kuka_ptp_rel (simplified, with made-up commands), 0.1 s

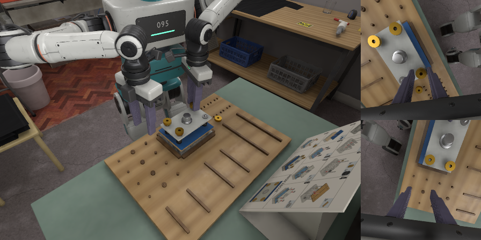R joints 109 48 -95 104 -75 96 126, 441 -221 153, 0 0 -100, 94 34 0, 50. L joints 128 5 -119 96 -51 67 155, 397 -14 122, 0 0 -100, -99 14 0, 33. Torso joints 331. Base. Camera 890 -369 619, -62 38 -69, 51 86 1

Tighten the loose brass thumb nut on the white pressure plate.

L: GRIP(22.5)
